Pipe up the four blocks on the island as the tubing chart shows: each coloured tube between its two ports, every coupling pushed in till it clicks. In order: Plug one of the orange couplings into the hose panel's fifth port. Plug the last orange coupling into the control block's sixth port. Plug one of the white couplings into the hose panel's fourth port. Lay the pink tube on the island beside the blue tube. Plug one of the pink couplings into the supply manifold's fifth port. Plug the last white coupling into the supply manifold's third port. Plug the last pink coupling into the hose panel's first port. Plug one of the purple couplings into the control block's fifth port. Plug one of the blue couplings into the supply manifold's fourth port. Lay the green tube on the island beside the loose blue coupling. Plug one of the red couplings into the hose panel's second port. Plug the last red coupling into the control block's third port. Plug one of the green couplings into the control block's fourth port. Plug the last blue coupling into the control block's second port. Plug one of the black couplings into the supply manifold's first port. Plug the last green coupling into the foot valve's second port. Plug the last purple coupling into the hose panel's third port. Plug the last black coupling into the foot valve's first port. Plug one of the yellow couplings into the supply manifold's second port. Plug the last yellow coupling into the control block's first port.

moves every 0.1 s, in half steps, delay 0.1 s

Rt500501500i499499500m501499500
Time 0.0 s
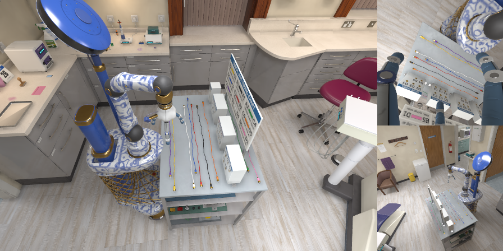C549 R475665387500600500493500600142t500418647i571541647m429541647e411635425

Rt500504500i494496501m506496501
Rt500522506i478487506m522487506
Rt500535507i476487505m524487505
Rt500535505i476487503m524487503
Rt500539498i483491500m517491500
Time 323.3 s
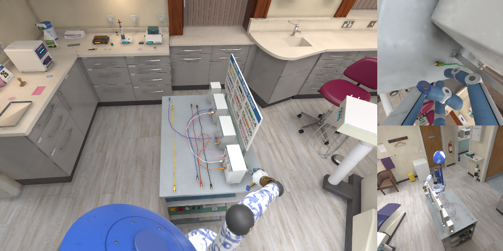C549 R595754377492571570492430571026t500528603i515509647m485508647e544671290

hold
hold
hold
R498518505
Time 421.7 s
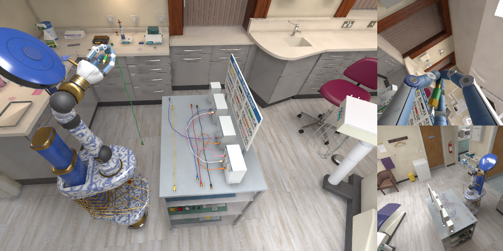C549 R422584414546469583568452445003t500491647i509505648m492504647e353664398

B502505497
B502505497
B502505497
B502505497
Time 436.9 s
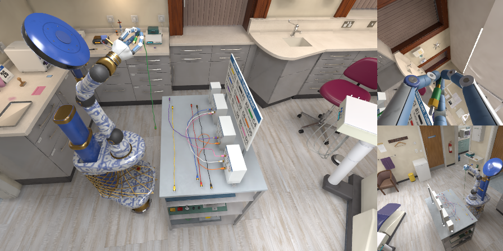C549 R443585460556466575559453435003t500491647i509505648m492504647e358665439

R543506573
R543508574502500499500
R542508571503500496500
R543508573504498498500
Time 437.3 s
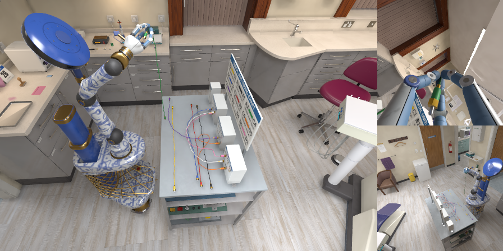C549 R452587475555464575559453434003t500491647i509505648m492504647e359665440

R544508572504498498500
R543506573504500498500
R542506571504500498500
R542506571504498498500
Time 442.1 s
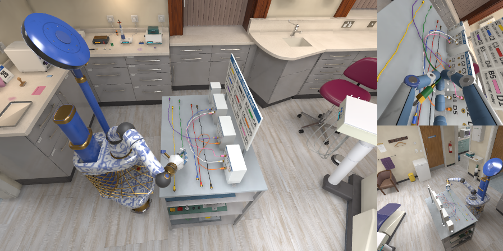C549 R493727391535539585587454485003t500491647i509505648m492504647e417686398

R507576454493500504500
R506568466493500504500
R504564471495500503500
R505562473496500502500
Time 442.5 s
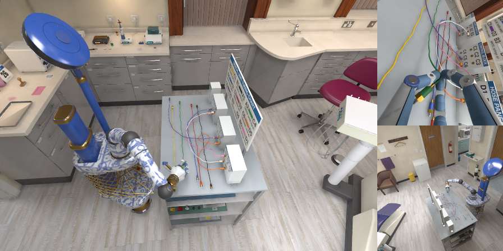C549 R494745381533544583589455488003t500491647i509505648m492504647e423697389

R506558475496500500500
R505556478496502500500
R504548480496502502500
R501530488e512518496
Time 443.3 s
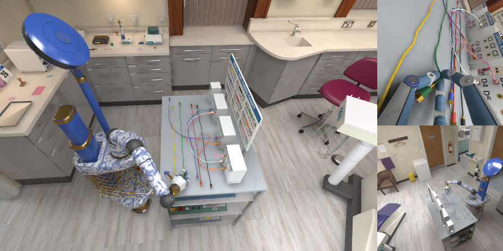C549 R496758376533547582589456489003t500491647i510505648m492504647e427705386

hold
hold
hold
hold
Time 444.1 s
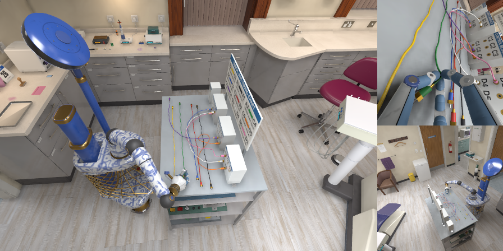C549 R496758376533547582589456489003t500491647i510505648m492504647e427705386

hold
hold
hold
hold
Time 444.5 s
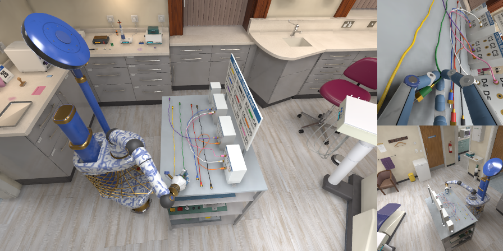C549 R496758376533547582589456489003t500491647i510505648m492504647e427705386

hold
hold
hold
hold
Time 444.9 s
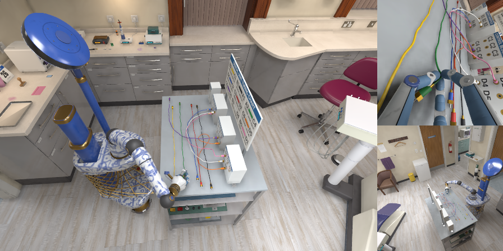C549 R496758376533547582589456489003t500491647i510505648m492504647e427705386

hold
hold
Rt500485499i510506499m491506499
hold
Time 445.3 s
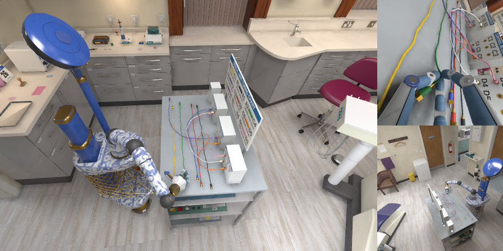C549 R496758376533547582589456489004t500491647i510505648m492504647e427705386

Rt500483500m490506499
Rt500488501i511507500m487507501
Ri510506500m488507501
Rt500496500
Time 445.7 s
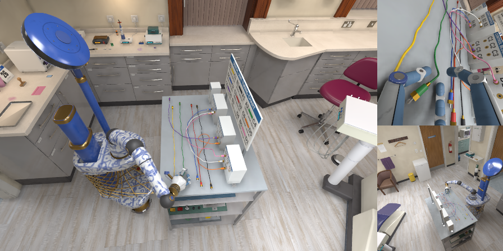C549 R496758376533547582589456489037t500471647i522513647m479512646e427705386

hold
hold
hold
hold
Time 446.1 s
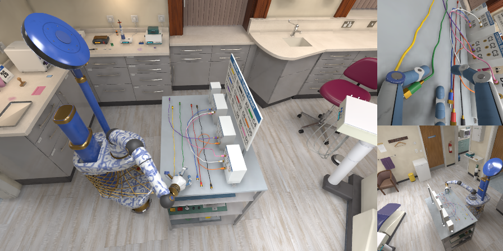C549 R496758376533547582589456489048t500468647i528516647m472516647e427705386

R498474496
R496450493
R496436493
R497438495499500498500
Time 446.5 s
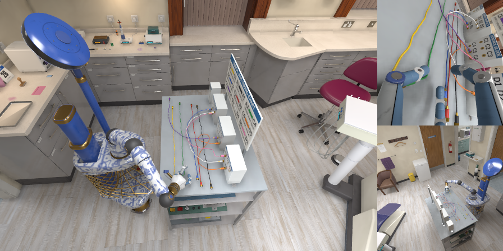C549 R495751375533547582589456489048t500468647i528516647m472516647e426704386

R496442497494504496500
R494450501488508493500
R491458509479512488500
R489466514473514486500
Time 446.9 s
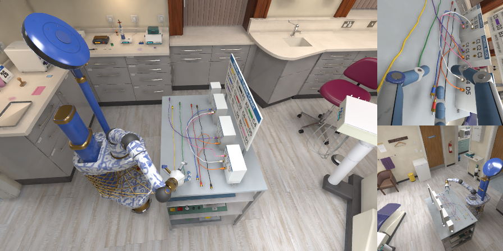C549 R495740375539551577587452488048t500468647i528516647m472516647e422697389

R488472521469516486500
R487476524467518487500
R485476528468516489500
R485478528468516489500
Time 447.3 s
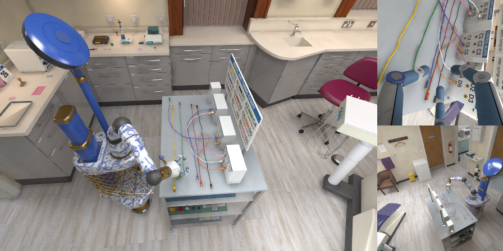C549 R492734380554562556579439491048t500468647i528516647m472516647e410677407

R486478529466516490500
R486478531467518492500
R486480531465518493500
R488480530466516494500
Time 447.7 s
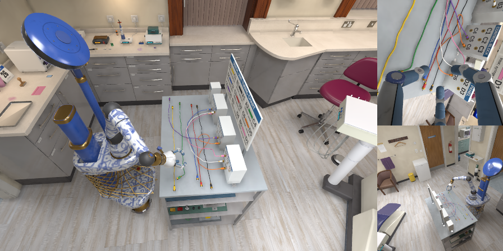C549 R489730385565568532573432497048t500468647i528516647m472516647e395667422

R487480529467516496500
R489482528470516497500
R491486522477512498500
R495490516483508497500
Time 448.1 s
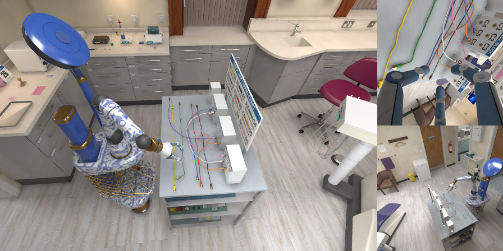C549 R487727390570571512571429504048t500468647i528516647m472516647e383664430

R499494507490504498500
hold
hold
hold
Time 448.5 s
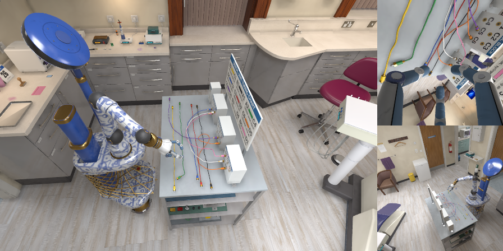C549 R487726391571570506570429506048t500468647i528516647m472516647e378663433

Rt500510500
Rt500519500
Rt500528490
Rt500534478
Rt500531474
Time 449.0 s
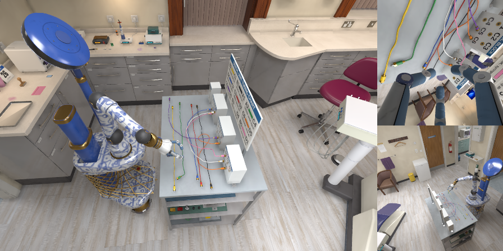C549 R487726391571570506570429506036t500487645i528516647m472516647e378663433

Rt500524477
Rt500518480
Rt500512486
Rt500506488
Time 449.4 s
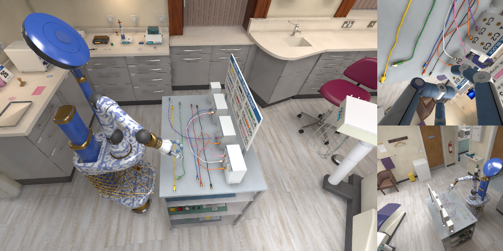C549 R487726391571570506570429506042t500523615i528516647m472516647e378663433

hold
Rt500500494
Rt500499496
Ri492495499m508495500
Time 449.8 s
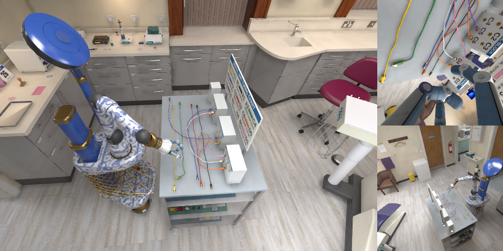C549 R487726391571570506570429506046t500528602i528516647m472516647e378663433

Ri487493499m512493500
Ri488493500m512493500
Ri493496500
hold
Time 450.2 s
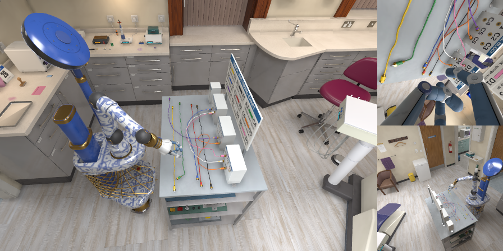C549 R487726391571570506570429506028t500527600i517510647m483510647e378663433

Rt500501501
hold
Rt500501502
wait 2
R511506490500508500500
R522514478500516500500
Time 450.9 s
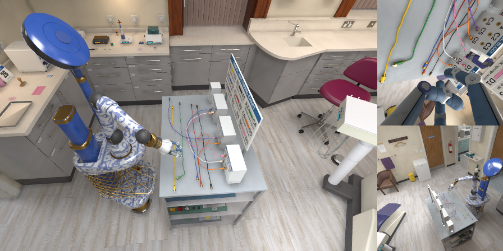C549 R488727390571570505570429504026t500529602i515509647m485509647e379663433

R528518475501524502500
R527516478500532500500
R528512480498536501500
R528510480498536501500
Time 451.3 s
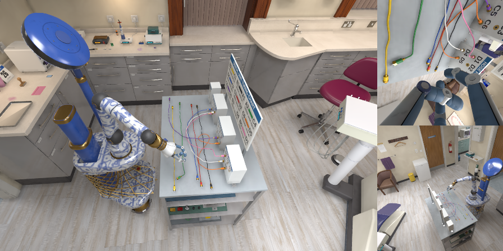C549 R494730385569571490570430489026t500529602i515509647m485509647e383664432

R530510479499538498500
R530508479499538498500
R530504479500538500500
R531502478500538500500
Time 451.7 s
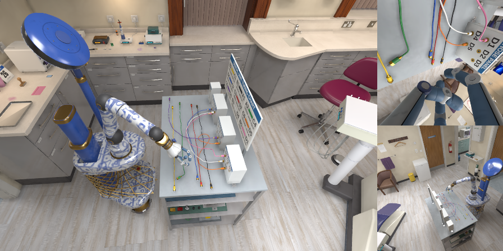C549 R499732380565571474566430473026t500529602i515509647m485508647e388664431

R533504477497538499500
R533506477497538499500
R531510478497538499500
R528516480498538501500
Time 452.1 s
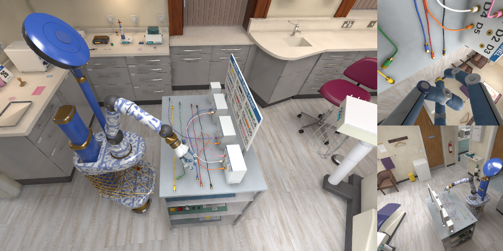C549 R506733375555571457556430456026t500529602i515509647m485508647e397666432

R526522480500538500500
R526524480499538498500
R525526483497536499500
R524528486497536499500
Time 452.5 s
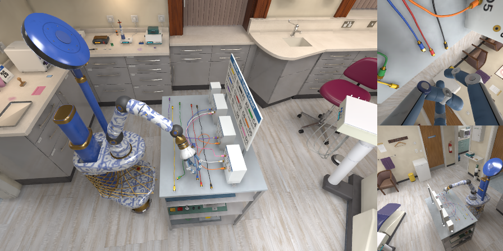C549 R511738370542571443542430442026t500529602i515509647m485508647e411671435

R524530486497538499500
R522532487500538500500
R522534487500536500500
R522534485500536500500
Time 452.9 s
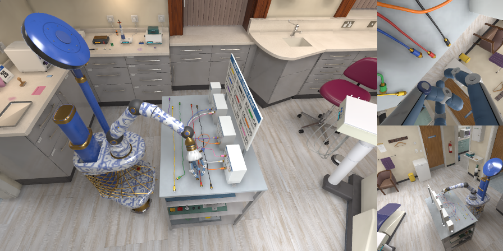C549 R516745367524571434525430433026t500529602i515509647m485508647e426680438

R520532486498536501500
R518534487497532499500
R512538492499522498500
R507538496500512500500
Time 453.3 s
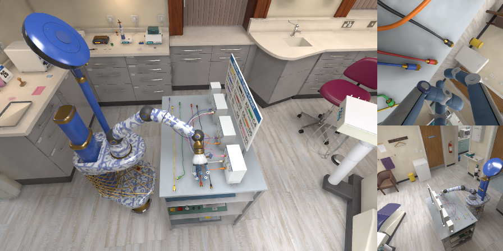C549 R519752364507571430507429430026t500529602i515509647m485508647e439693438

R504526498
hold
hold
hold
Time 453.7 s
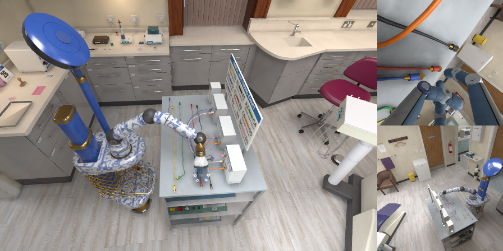C549 R520757364505571430505429429026t500529602i515509647m485508647e443698437

R502518499500502500500
R504534498500504500500
R504538498
R500530500
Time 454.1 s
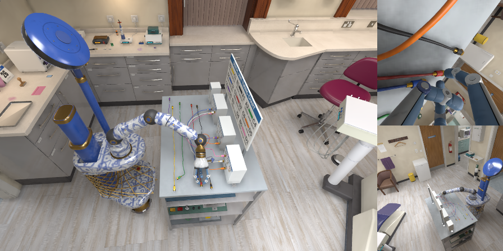C549 R520761364503571430504429429026t500529602i515509647m485508647e444699437

R500518500
R500506500
Ri500498500m499499500
R499504498i500497500m499498500
Ri492492500m507493500
Ri484488491m517488491
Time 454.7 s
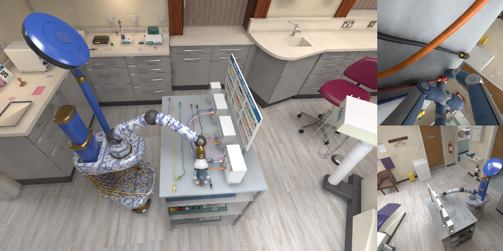C549 R520764364504571429504429430027t500529602i515510647m485510647e445701438

Ri485488491m516489491
Ri489490491m512490491
Ri490492493m511492493
Ri490493494m510493494
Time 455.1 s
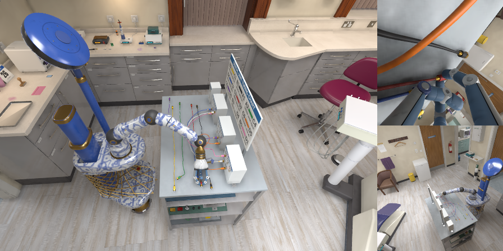C549 R520763363504570429504429430020t500529602i512506646m489506646e445701437

hold
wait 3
R502506504t500499499
R502504504
R501502502t500500501
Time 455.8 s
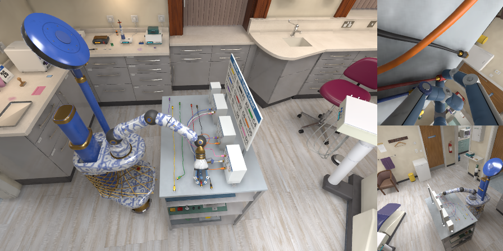C549 R520763363504570429504429430020t500529602i512506646m489505646e445701438

hold
hold
Ri490495495
Ri492498498m509497497
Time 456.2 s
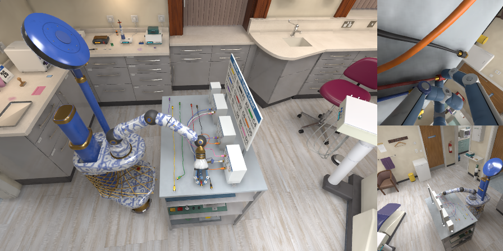C549 R520763363504570429504429430019t500528603i512504646m489504645e445701437

Rt500500498i484495493m516494492
Ri484494493
hold
Rm516494492
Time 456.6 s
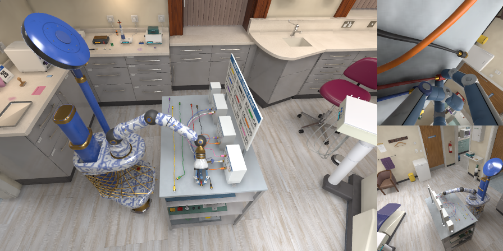C549 R520763363504571429504429430019t500529601i511505646m489504646e445701437

hold
Rt500500501
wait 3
R498490501500494500500
R498474501500488500500
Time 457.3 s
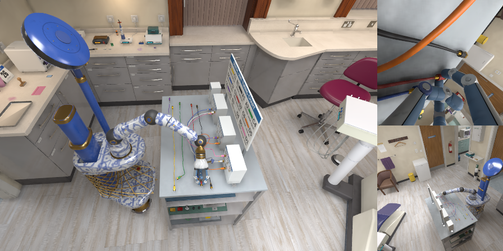C549 R520763363504571429504429430018t500528602i511504647m489503646e445701437

R499462503500478500500t500500499i484497492m516497492
R502462504502468499500i484499493m516499493
R504462507500462500500
R507464510500462500500t500500501
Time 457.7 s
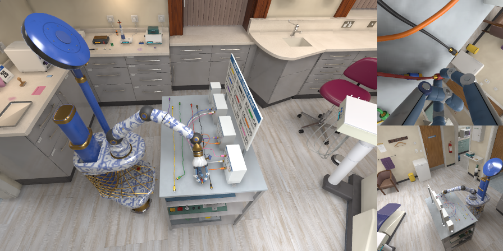C549 R521754364520570432519429432018t500529601i511502646m489501646e436690438

R510468511501464502500
R512470510503464501500
R512470510502464499500
R514470511500462500500
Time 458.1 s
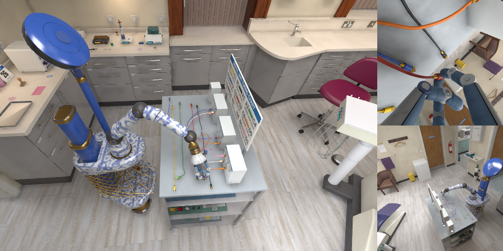C549 R524748367537571440537429440018t500529602i511502647m489501646e429683435

R514472511500462500500
R516474510502464499500
R518476514502464499500
R520476514500462500500
